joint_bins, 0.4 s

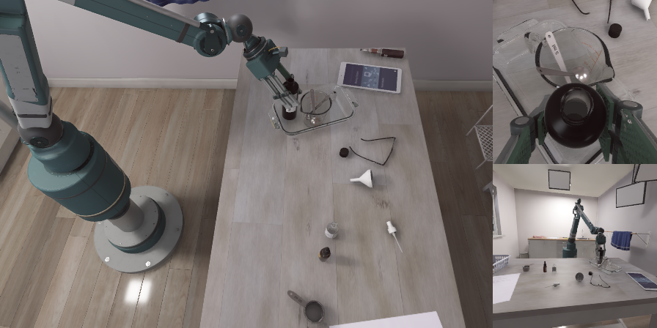R joints 33 23 128 -25 61 -136, 727 -594 1000, 20 -58 -79, -94 -33 1, 54. Torso joints 81. Camera 80 -1075 1891, 32 40 -86, 68 -73 -9

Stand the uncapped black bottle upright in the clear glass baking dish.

128 128 128 128 128 128 118 128
